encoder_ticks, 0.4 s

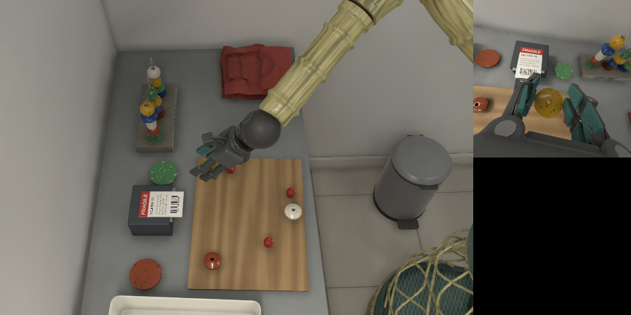R joints 129 20 46 98 -95 -47 81, 894 -42 187, 61 -2 -80, -3 -100 0, 53. Torso joints 584. Base. Camera 688 595 1234, 10 -54 -84, -98 -18 -1
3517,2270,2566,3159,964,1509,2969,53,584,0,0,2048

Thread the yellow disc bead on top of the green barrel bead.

3492,2314,2566,3055,1014,1517,2821,47,584,0,0,2048
